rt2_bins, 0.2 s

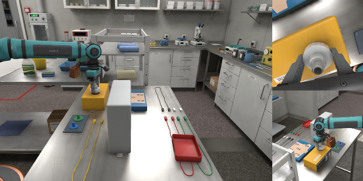R 718 202 993, 0 -1 -100, -31 -95 0, 57. Base. Camera 789 -829 1398, 15 91 -38, 99 -16 2

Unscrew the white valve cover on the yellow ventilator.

0 128 128 128 127 127 172 101 128 128 128
